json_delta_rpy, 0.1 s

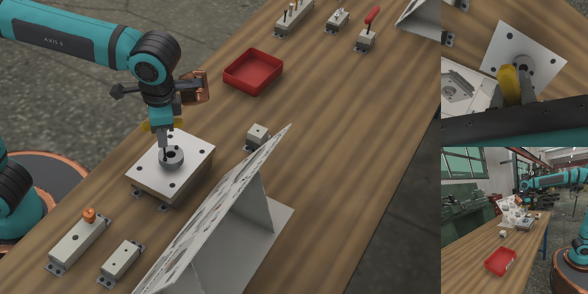R 471 318 157, 0 0 -100, -90 43 1, 17. Camera 1228 -81 1041, -55 41 -73, 58 82 2

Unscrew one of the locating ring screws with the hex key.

{"arm": {"position": {"x": -0.8, "y": 0.4, "z": -0.2}, "rotation": {"roll": 0.2, "pitch": -0.1, "yaw": -11.9}, "grip": 0.01}}
